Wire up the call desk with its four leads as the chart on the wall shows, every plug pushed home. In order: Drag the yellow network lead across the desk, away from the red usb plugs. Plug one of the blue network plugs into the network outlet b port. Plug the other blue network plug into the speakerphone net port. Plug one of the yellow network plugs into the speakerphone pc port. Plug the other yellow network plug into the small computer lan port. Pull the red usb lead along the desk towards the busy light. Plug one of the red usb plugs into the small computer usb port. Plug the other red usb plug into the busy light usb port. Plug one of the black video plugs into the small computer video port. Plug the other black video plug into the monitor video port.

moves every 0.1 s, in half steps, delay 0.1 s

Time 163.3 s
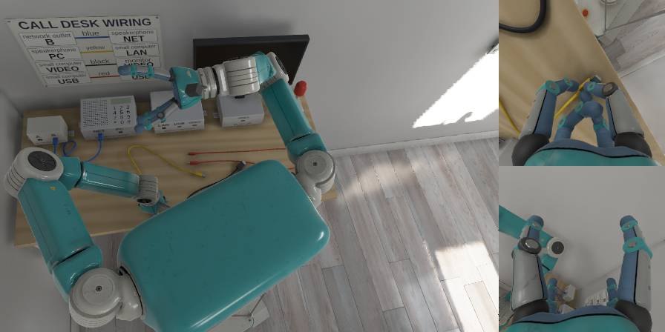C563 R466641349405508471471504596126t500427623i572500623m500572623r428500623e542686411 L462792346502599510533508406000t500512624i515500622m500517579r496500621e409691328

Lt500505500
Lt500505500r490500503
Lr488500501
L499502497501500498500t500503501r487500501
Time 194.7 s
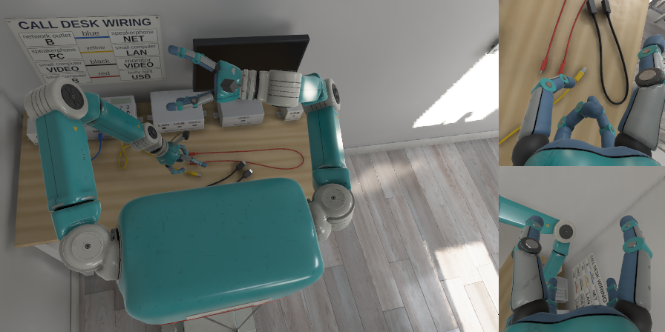C563 R486642363401508507507504600126t500427623i572500623m500572623r428500623e579686394 L484774381553585505581451469063t500593611i522500623m500517579r479500623e421668360

hold
hold
R500498498
B500500500
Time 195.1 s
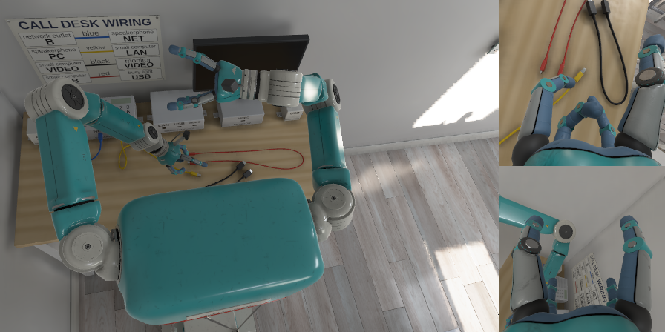C563 R486641363401508507507504600126t500427623i572500623m500572623r428500623e579686394 L485774381553585505581451469063t500593611i522500623m500517579r479500623e421668360

L504506499
L508522499502500502500
L512540502
L516552501
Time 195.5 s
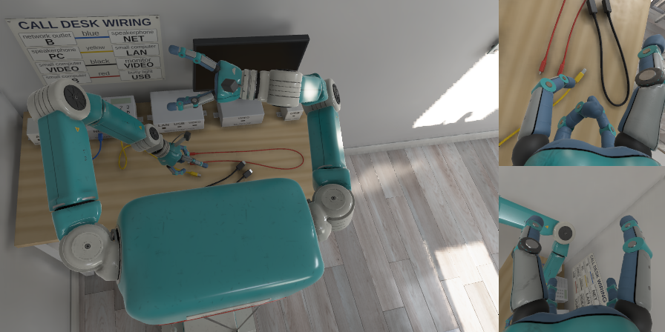C563 R486641363401508507507504600126t500427623i572500623m500572623r428500623e579686394 L485776381553585505582451469063t500593611i522500623m500517579r479500623e422670361

L516552501
L512542502500500498500
L506524501
L502508498
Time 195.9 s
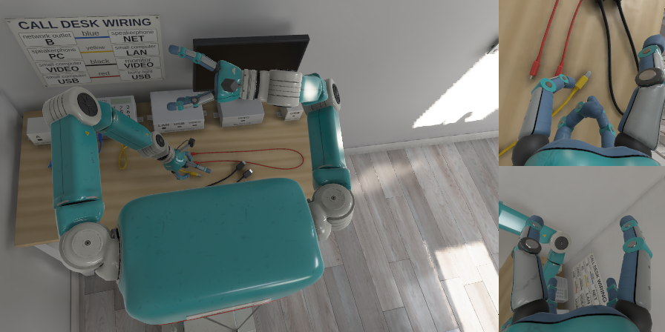C563 R486641363401508507507504600126t500427623i572500623m500572623r428500623e579686394 L488787382553585505581451468063t500593611i522500623m500517579r479500623e425680363

hold
hold
Lt500497502r501500500
L500498498t500476512i498500500r511500501
Lt500454517
